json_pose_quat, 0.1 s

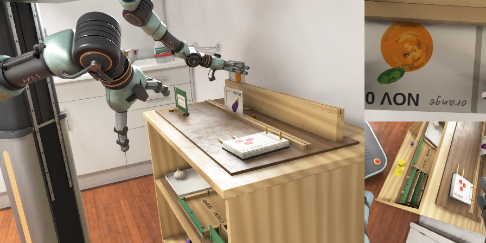R 298 -100 210, -11 71 -70, 35 69 64, 126, tips 0 -75 146, 12 74 147, -12 74 147. L 336 827 166, 74 58 -34, -61 79 0, 126, tips 0 88 138, 12 -88 137, -12 -90 136. Base. Camera 616 -714 390, -34 90 -28, 94 32 -10
{"right": {"position": [0.298, -0.100, 0.210], "rotation": [0.120, -0.145, -0.910, -0.369], "gripper": 0.126, "thumb": [0.000, -0.075, 0.146], "index": [0.012, 0.074, 0.147], "middle": [-0.012, 0.074, 0.147]}, "left": {"position": [0.336, 0.827, 0.166], "rotation": [0.541, -0.266, 0.776, 0.186], "gripper": 0.126, "thumb": [0.000, 0.088, 0.138], "index": [0.012, -0.088, 0.137], "middle": [-0.012, -0.090, 0.136]}, "base": [0.000, 0.000, 0.000]}

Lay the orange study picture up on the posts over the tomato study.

{"left": {"position": [0.335, 0.827, 0.176], "rotation": [0.542, -0.265, 0.776, 0.185], "thumb": [0.000, 0.075, 0.144], "index": [0.012, -0.081, 0.141], "middle": [-0.012, -0.079, 0.142]}}
